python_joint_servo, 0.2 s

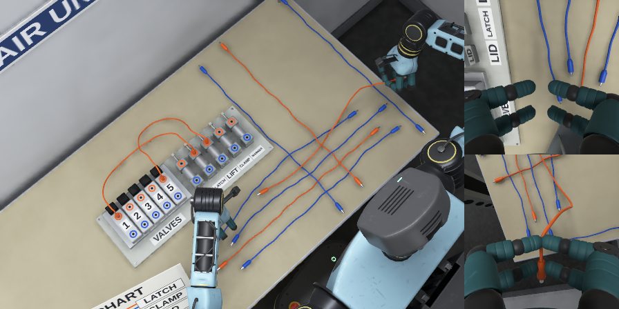R joints 62 108 -75 110 112 -78 25, 311 -452 192, -4 30 -95, 89 -42 -17, 0, tips 19 -6 108, 19 7 109, -19 11 108, -19 -11 108. L joints 45 36 -58 101 57 -97 45, 450 143 89, -1 -2 -100, -99 15 1, 13, tips 19 15 109, 19 -14 109, -19 -15 109, -19 15 109. Torso joints 810. Base. Camera 126 345 1703, 24 -22 -94, -76 -65 -4
right.servo_j([1.090, 1.887, -1.314, 1.928, 1.955, -1.366, 0.442])
right.gripper.move(0.000)
right.move_thumb(0.019, -0.006, 0.108)
right.move_index(0.019, 0.007, 0.109)
right.move_middle(-0.019, 0.011, 0.108)
right.move_ring(-0.019, -0.011, 0.108)
left.servo_j([0.793, 0.621, -1.015, 1.768, 0.993, -1.701, 0.781])
left.gripper.move(0.013)
left.move_thumb(0.019, 0.015, 0.109)
left.move_index(0.019, -0.014, 0.109)
left.move_middle(-0.019, -0.015, 0.109)
left.move_ring(-0.019, 0.015, 0.109)
torso.move(0.810)
base.move(0.000, 0.000, 0.000)

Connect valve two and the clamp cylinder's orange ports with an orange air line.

right.servo_j([1.090, 1.887, -1.314, 1.927, 1.956, -1.366, 0.441])
right.move_thumb(0.019, -0.002, 0.106)
right.move_index(0.019, 0.000, 0.103)
right.move_middle(-0.019, 0.004, 0.103)
right.move_ring(-0.019, -0.005, 0.103)
left.servo_j([0.796, 0.457, -1.095, 1.710, 0.917, -1.700, 0.840])
left.move_ring(-0.019, 0.016, 0.110)
